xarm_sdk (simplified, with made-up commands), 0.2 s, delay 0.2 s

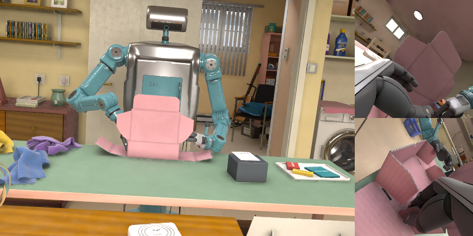R 445 -128 25, 26 1 -96, -2 100 0, 0, tips 16 39 124, 21 51 125, 7 51 124. L 417 77 85, -2 -100 1, -97 2 -26, 47, tips 22 -17 124, 21 -79 125, 4 -79 125. Base. Camera 2008 -30 460, -98 6 -18, 5 100 8
right.set_servo_cartesian([445.0, -127.6, 25.2, 179.7, 15.2, -179.0])
right.set_gripper_position(0)
right.move_thumb(16.4, 39.3, 123.5)
right.move_index(21.0, 51.1, 124.7)
right.move_middle(6.6, 50.6, 124.4)
left.set_servo_cartesian([417.2, 77.4, 84.8, -87.9, -75.2, 176.8])
left.set_gripper_position(415)
left.move_thumb(22.1, -17.5, 124.3)
left.move_index(21.1, -79.3, 125.4)
left.move_middle(4.2, -79.3, 125.4)
base.move(0.0, 0.0, 0.0)

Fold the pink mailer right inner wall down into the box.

right.set_servo_cartesian([444.9, -129.7, 18.2, 180.1, 14.4, -179.0])
right.move_thumb(23.9, 70.2, 107.6)
right.move_index(19.2, 33.0, 115.6)
right.move_middle(5.0, 38.8, 118.2)
left.set_servo_cartesian([436.7, 76.3, 70.2, -89.9, -76.3, 178.8])
left.set_gripper_position(454)
left.move_thumb(5.0, -12.4, 123.1)
left.move_index(21.1, -79.5, 125.7)
left.move_middle(4.2, -79.5, 125.5)
base.move(-0.1, 0.1, 0.0)
